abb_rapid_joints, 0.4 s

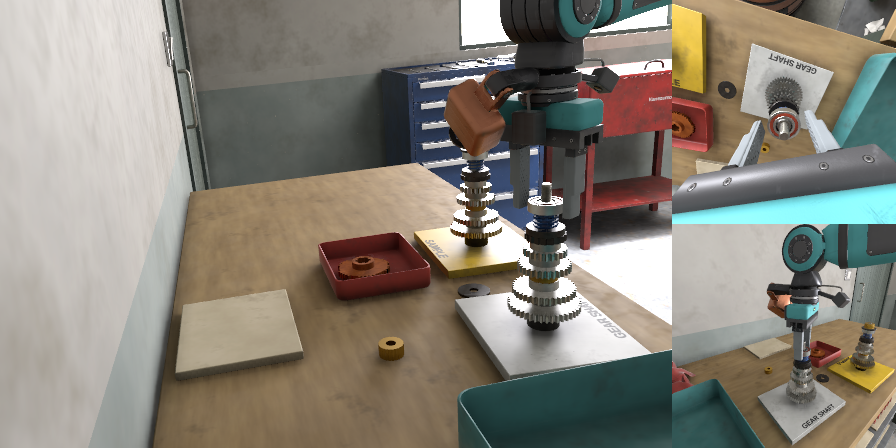R joints -48 0 95 0 84 0, 459 450 178, 0 0 -100, -75 66 0, 57. Camera 554 1173 402, 21 -93 -32, -98 -19 -8
MoveAbsJ [-48.4,0.4,95.4,0.2,84.3,-0.1], vmax, fine, tool0;
g_MoveTo 56.9;

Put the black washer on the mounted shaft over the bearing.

MoveAbsJ [-48.4,0.2,93.7,0.2,86.0,-0.1], vmax, fine, tool0;
